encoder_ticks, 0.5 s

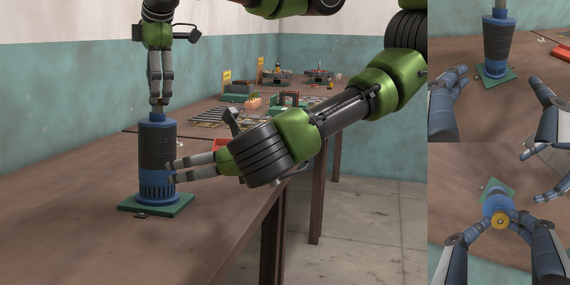R joints -48 35 64 -38 -106 -85, 512 168 220, -3 4 -100, -56 83 5, 25, tips 0 -21 146, 12 22 147, -12 22 147. L joints 44 -14 83 65 -109 -16, 405 227 105, 80 -50 -34, -53 -85 0, 105, tips 0 62 146, 12 -60 147, -12 -60 147. Torso joints 771. Base. Camera 136 1079 357, 27 -94 -23, -96 -28 2
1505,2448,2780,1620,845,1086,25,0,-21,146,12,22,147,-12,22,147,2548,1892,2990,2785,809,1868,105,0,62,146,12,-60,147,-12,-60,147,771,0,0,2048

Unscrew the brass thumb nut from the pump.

1504,2447,2781,1620,847,1080,6,0,10,129,12,-4,136,-12,-4,136,2548,1892,2990,2784,808,1868,105,0,61,146,12,-60,147,-12,-60,147,771,0,0,2048
